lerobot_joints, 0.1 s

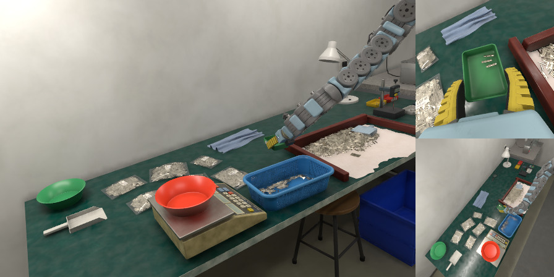R joints -114 11 -27 3 -98 -26 -69, -350 331 865, 15 73 -67, 98 -20 0, 76. Torso joints 446. Base. Camera -1266 -761 1503, 42 83 -37, 86 -49 -13
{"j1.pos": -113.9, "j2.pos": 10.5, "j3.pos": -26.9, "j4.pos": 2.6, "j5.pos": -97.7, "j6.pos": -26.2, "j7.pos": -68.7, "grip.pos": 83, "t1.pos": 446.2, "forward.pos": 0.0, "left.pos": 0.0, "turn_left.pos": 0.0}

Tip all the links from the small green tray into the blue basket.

{"j1.pos": -114.6, "j2.pos": 12.6, "j3.pos": -26.6, "j4.pos": 0.7, "j5.pos": -94.6, "j6.pos": -24.2, "j7.pos": -70.0, "grip.pos": 72, "t1.pos": 445.9, "forward.pos": 0.1, "left.pos": 0.0, "turn_left.pos": 0.0}
